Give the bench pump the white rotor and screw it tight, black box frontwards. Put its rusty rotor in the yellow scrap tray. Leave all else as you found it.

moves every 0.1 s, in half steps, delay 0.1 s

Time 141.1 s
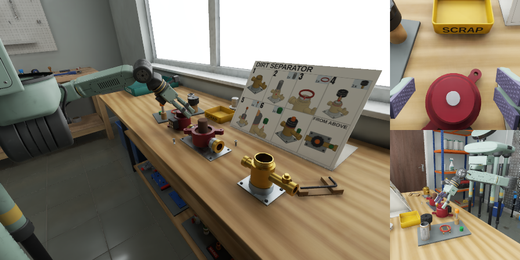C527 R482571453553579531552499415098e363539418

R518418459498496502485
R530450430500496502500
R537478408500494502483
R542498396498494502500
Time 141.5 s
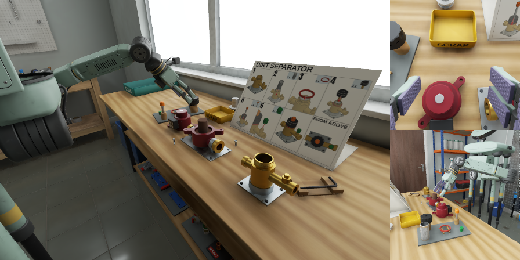C527 R487557443551580532554499416081e369528421

R544500394498492502484
R544502396498494504500
R539504402498494504487
R535522416498494502500
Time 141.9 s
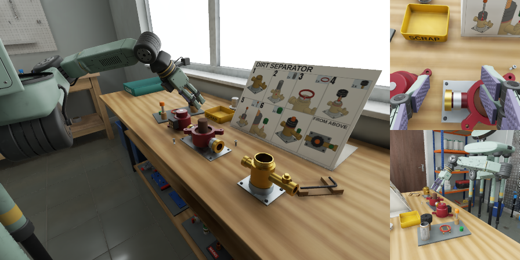C527 R496557421548581534558500419059e383518425

R526544435500496502500
R516562461
R505566486
R500556498
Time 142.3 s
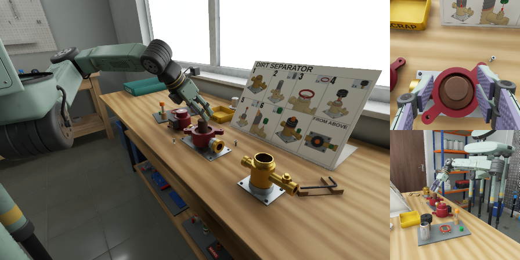C527 R501566410546582535561501420056e392519428

R498538500
R500520500
hold
hold
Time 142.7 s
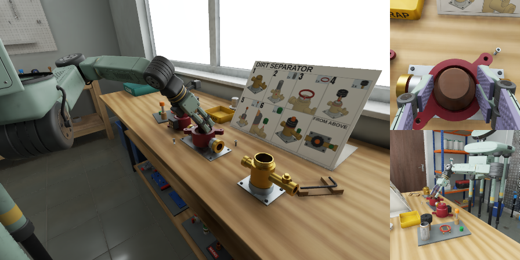C527 R501573410546582535560500420056e392522429

R500498500500500500460
R500498500500500500460
R500500500500500500460
R500500500500500500460
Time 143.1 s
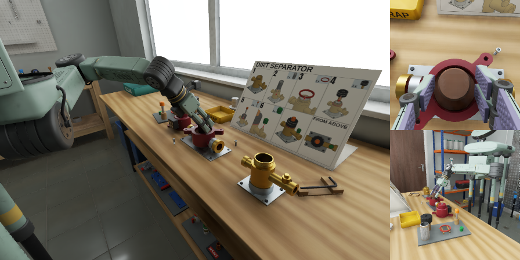C527 R501573410546582535560500420045e392522429

R500500500500500500460
hold
hold
hold
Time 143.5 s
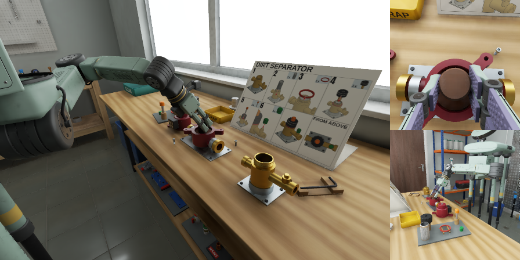C527 R501573410546582535560500420036e392521429

hold
hold
R500480500
R500458500
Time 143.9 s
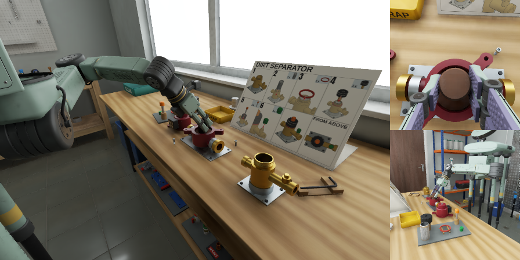C527 R501573410546582535560500420035e391521429

R504428506
R507414518500498500500
R521434555500494500500
R537466594500490500500
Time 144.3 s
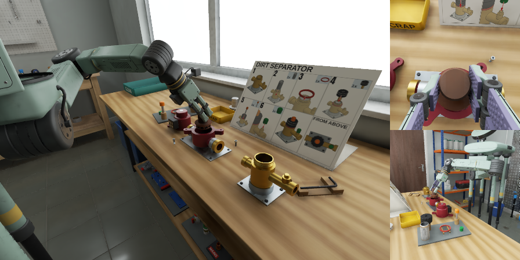C527 R502559412545582535561500421035e391515427

R547490621500488500500
R547496621500488498500
R547498623502488498500
R545498621502488498500
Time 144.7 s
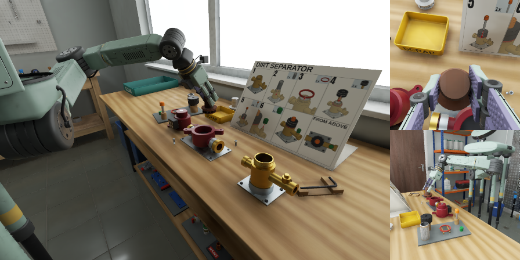C527 R511556436542582538567499426035e397517429

R547500625502488498500
R547502621502488498500
R546506619502488498500
R542518606502490498500
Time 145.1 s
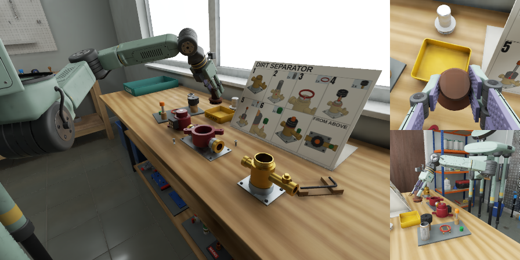C527 R520557462539582541573499432035e408520431

R528546576502492500500
R514570537
R503554510
R502522500502500498500
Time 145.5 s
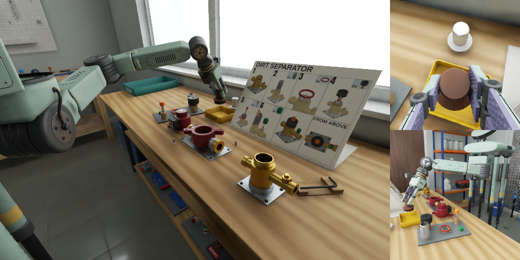C527 R525567475537582543576500435035e413526432

hold
hold
R498522494
R497544488500502500500
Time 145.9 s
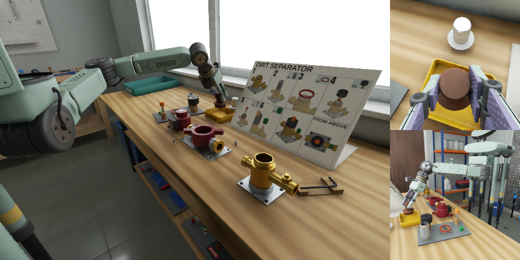C527 R525569475537582544576500435035e413526432

R497558490
R498554494
R500538498
R500526498500500500520
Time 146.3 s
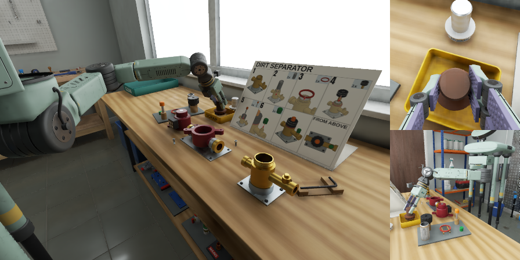C527 R525580474538582544576500435035e412532433

hold
hold
hold
R500502500
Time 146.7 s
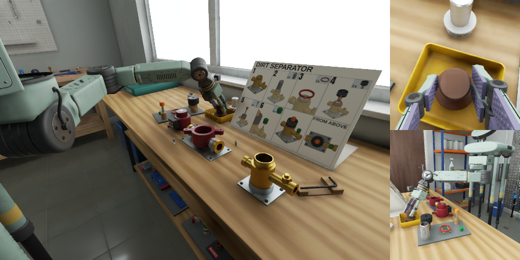C527 R525582473538582544576500435051e412532433

hold
hold
hold
R500462500
R502424502
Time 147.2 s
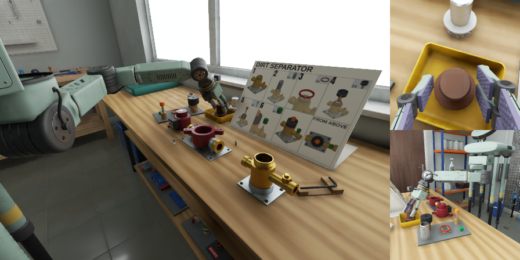C527 R524582473538582544576500435055e412531432

R513410513
R531424528500500500503
R553458551
R570482566502502498503
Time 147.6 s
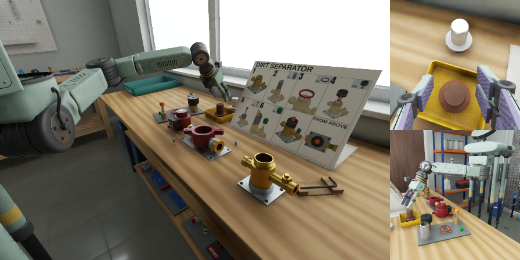C527 R529565477538582543576500435058e420525431

R578500574
R578504574
R561520557
R540534536
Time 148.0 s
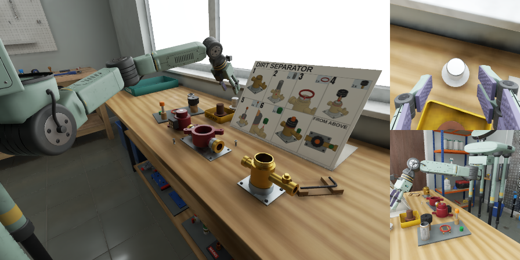C527 R544565492539582543575499434059e440527427

R517530519
R506512508
hold
hold
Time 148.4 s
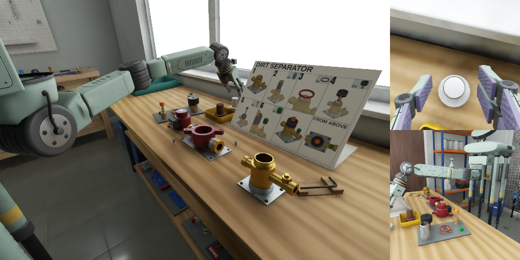C527 R547569496539581544575500434059e444530427

hold
hold
R500502500
hold
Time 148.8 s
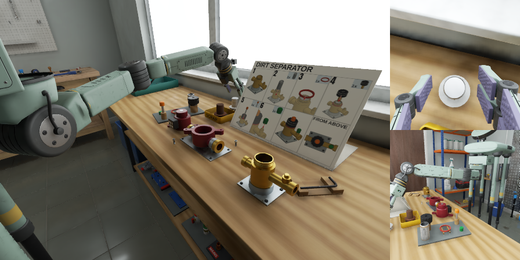C527 R547569496539581544575500434059e444530427

hold
hold
R502522502500502500496
R504546504
R504560504502500500500
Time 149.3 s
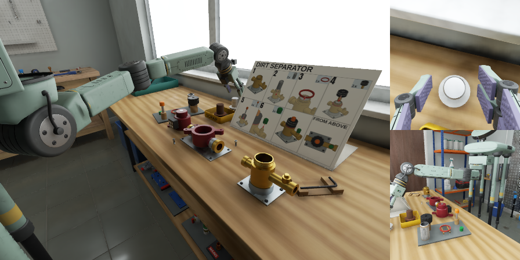C527 R547572496539581544575500434057e444532427

R502552502
R500538500
R498528500
R500514500
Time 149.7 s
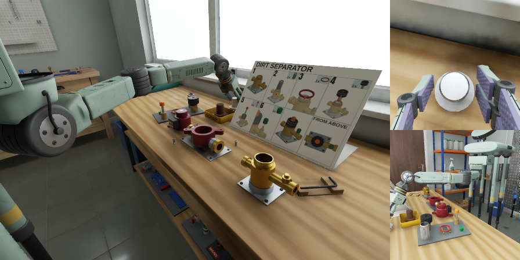C527 R548582496539581545575500434055e443536427

hold
R500500500
R500500500498500500460
R500500500500500500460
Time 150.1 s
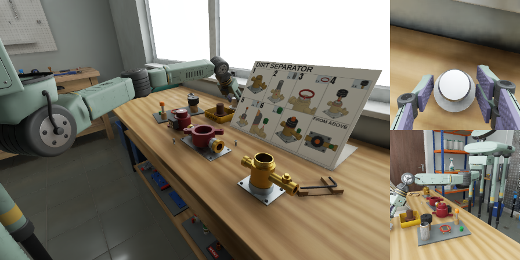C527 R548583496539581544575500434055e444536427

R500500500500500500460
R500500500500500500460
R498500500500500500460
R500500500500500500464
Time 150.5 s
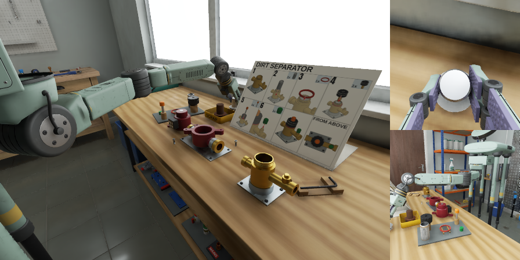C527 R547583496539581544575500434035e443536427

hold
R500500500
hold
hold
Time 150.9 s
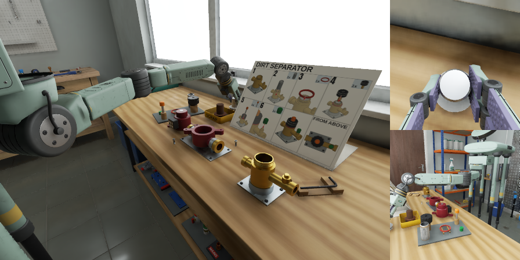C527 R547583496539581544575500434035e443536427

R500460500
R500420500
R500392498
R496394492
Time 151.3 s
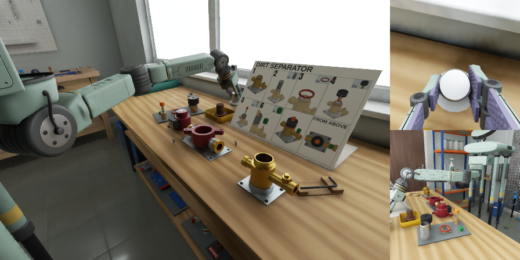C527 R547570496539581544575500434035e444530427

R482414467500502500500
R465434438500504500500
R449464413500506500500
R441486399500508500500
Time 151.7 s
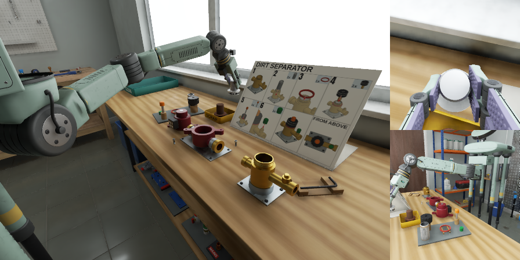C527 R542557485540580544574500432035e433522429

R438500392498508500500e403494517
R438502392498508500500
R438502390498508502500
R440500391498508502500
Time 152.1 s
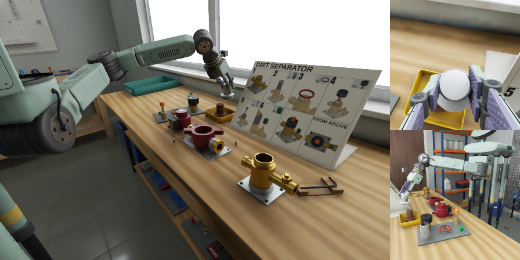C527 R529557463543580542570500428035e414520431

R440500393498508502500
R440500393498506500500
R438500390498506500500
R438500390498508500500
